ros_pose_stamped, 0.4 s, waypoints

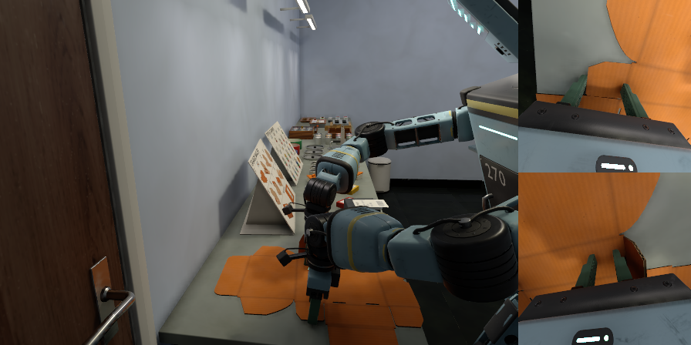R 560 -94 16, 17 0 -99, 0 -100 0, 30. L 548 138 16, 13 -7 -99, -5 -100 6, 62. Base. Camera 559 873 552, 13 -95 -27, -99 -13 -4
right_pose: {position: {x: 0.5605, y: -0.0937, z: 0.0161}, orientation: {x: -0.996, y: -0.002, z: -0.085, w: 0.001}}
right_gripper: {position: 0.0301}
left_pose: {position: {x: 0.5476, y: 0.1380, z: 0.0158}, orientation: {x: 0.997, y: -0.023, z: 0.064, w: 0.031}}
left_gripper: {position: 0.0617}
base: {forward: 0.0000, left: 0.0000, turn_left: 0.000}

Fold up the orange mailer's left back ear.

right_pose: {position: {x: 0.5604, y: -0.0951, z: 0.0045}, orientation: {x: -0.997, y: -0.003, z: -0.083, w: 0.003}}
left_pose: {position: {x: 0.5523, y: 0.1345, z: 0.0315}, orientation: {x: 0.984, y: 0.028, z: 0.069, w: 0.164}}
left_gripper: {position: 0.0597}
base: {forward: 0.0000, left: 0.0001, turn_left: 0.000}
